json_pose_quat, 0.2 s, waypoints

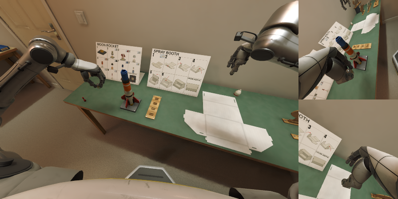R 611 -366 313, 0 -1 -100, 93 -38 0, 52, tips 13 16 134, 26 85 136, 7 85 135, -11 43 71. L 522 325 229, 0 1 -100, -50 86 1, 12, tips 16 -35 134, 26 -62 136, 7 -64 136, -11 -46 60. Base. Camera 131 7 591, 65 6 -76, 9 -100 0
{"right": {"position": [0.611, -0.366, 0.313], "rotation": [0.002, 0.830, 0.557, -0.004], "gripper": 0.052, "thumb": [0.013, 0.016, 0.134], "index": [0.026, 0.085, 0.136], "middle": [0.007, 0.085, 0.135], "ring": [-0.011, 0.043, 0.071]}, "left": {"position": [0.522, 0.325, 0.229], "rotation": [0.000, 0.261, -0.965, -0.004], "gripper": 0.012, "thumb": [0.016, -0.035, 0.134], "index": [0.026, -0.062, 0.136], "middle": [0.007, -0.064, 0.136], "ring": [-0.011, -0.046, 0.060]}, "base": [0.000, 0.000, 0.000]}

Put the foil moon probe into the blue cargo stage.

{"right": {"gripper": 0.053}, "left": {"position": [0.539, 0.282, 0.265], "rotation": [0.002, 0.229, -0.974, 0.000], "gripper": 0.000, "thumb": [0.016, -0.045, 0.132], "index": [0.024, -0.057, 0.134], "middle": [0.006, -0.059, 0.134]}}
